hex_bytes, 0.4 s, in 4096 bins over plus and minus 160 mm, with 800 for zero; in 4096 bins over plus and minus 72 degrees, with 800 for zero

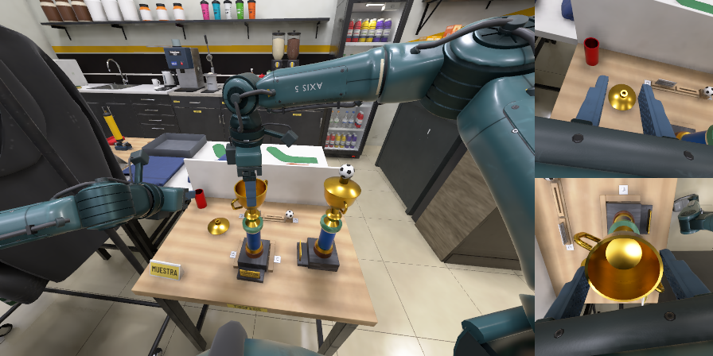R -40 267 336, 0 100 0, 11 0 -99, 80. L -228 313 371, 9 57 81, 99 0 -11, 36. Base. Camera 560, 0 57 82, 100 0 0

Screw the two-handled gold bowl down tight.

7FA7F48007FF7FF82A2A4800800800800800800AB2800800800
